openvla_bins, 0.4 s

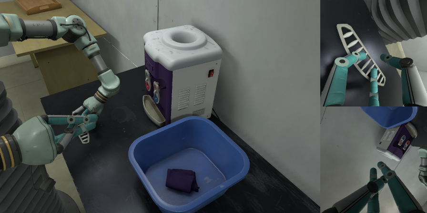R -156 41 549, 71 -24 67, -68 -48 55, 26, tips 0 34 130, 13 12 155, -10 5 154. L -372 82 1134, -64 76 9, -52 -36 -78, 41, tips 0 27 147, 27 -13 148, -26 -14 148. Camera 833, 0 -76 -66

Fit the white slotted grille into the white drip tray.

128 128 128 128 128 128 47 128 128 128 128 128 128 128 128 128 128 118 121 128 129 129 51 128 128 128 126 129 127 129 128 128
